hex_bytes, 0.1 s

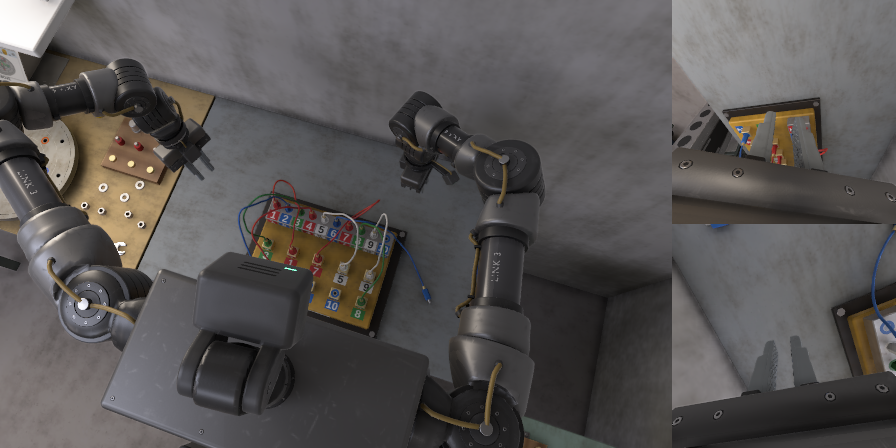R 163 1112 451, 15 99 -7, -47 1 -88, 17. L -354 1041 465, 23 95 -21, 69 0 73, 21. Base. Camera 1238, -4 95 30, 100 4 0

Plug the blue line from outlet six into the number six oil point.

88E7E883E7D487A8C1D84800800800800800800CEF800800800
